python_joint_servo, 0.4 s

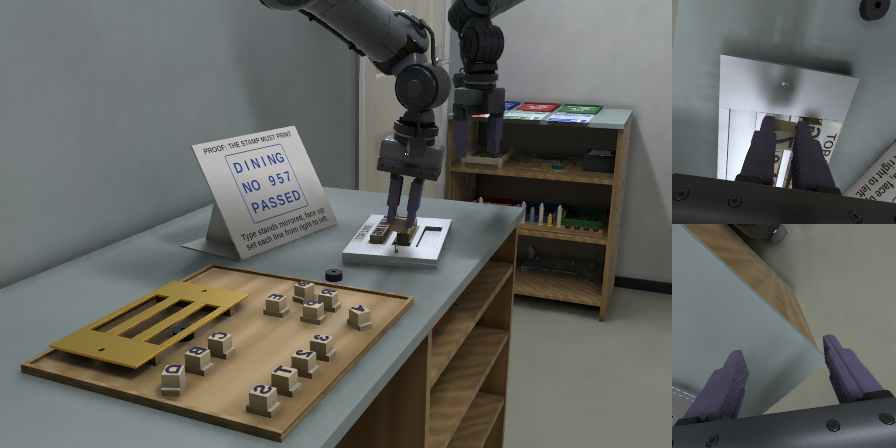R joints 33 70 -72 127 -69 -35 -7, 250 -310 113, 0 0 -100, -59 -81 0, 74. L joints 64 20 -115 113 -70 -43 103, 268 82 67, 14 3 -99, 97 18 14, 20. Torso joints 579. Base. Camera -116 1145 382, 41 -87 -28, -91 -42 -1
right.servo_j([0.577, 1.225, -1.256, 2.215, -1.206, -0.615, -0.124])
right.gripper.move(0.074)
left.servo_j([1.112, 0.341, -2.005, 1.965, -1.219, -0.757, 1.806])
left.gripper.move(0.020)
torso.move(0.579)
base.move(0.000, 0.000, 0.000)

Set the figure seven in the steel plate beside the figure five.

right.servo_j([0.576, 1.225, -1.256, 2.215, -1.204, -0.615, -0.125])
left.servo_j([1.078, 0.336, -2.018, 1.912, -1.156, -0.776, 1.741])
left.gripper.move(0.010)
